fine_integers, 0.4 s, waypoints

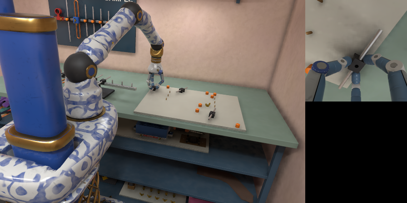R 609 -144 36, -1 1 -100, -1 100 1, 28, tips 0 -18 147, 21 12 147, -20 11 147. Base. Camera -607 -417 500, 89 20 -41, 25 -97 6
60926,-14367,3592,144,-31326,-186,2815,0,-1818,14695,2136,1221,14667,-2050,1136,14704,0,0,0

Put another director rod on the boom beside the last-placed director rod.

60923,-14368,3577,143,-31324,-186,987,0,-502,14086,390,254,13842,-225,116,13784,0,-18,0
